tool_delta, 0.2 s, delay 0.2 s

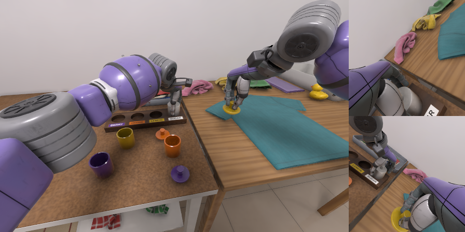R 175 215 368, 0 100 3, -24 -3 97, 8, tips 15 33 124, 22 56 125, 4 56 126, -12 51 122. L 5 315 508, 1 100 2, -25 2 -97, 68, tips 14 -5 125, 21 -88 126, 4 -88 126, -13 -88 121. Base. Head -11 35. Camera 367, 0 58 81, 100 0 0

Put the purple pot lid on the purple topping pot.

R500500500500500500492t502510497i499491497m500498499r500500500 L500499475500500500501t500500500i500500500m500500500r500500500 B500500500
